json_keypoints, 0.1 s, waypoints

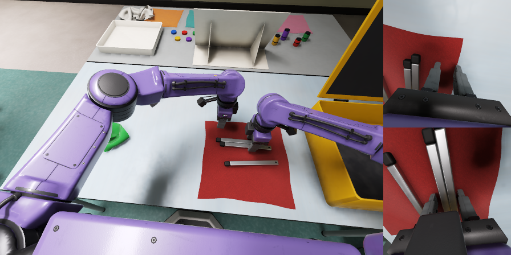R 447 -196 27, 0 0 -100, 100 0 0, 46. L 528 -75 36, 0 0 -100, 100 -1 0, 30. Base. Head 6 57. Camera 120 7 614, 54 5 -84, 10 -100 0
{"right": {"points": [446.9, -195.2, 146.8, 414.1, -195.7, 26.8, 479.9, -195.8, 26.8]}, "left": {"points": [527.9, -74.4, 156.0, 552.9, -74.9, 36.0, 503.1, -74.6, 36.0]}, "base": [0.0, 0.0, 0.000], "head": [0.098, 1.001]}

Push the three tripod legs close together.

{"right": {"points": [428.2, -194.4, 166.7, 397.4, -195.2, 46.7, 459.2, -194.9, 46.8]}, "left": {"points": [527.6, -74.8, 156.1, 552.9, -74.5, 36.2, 503.1, -75.0, 36.0]}, "base": [0.0, 0.0, 0.001], "head": [0.095, 0.998]}
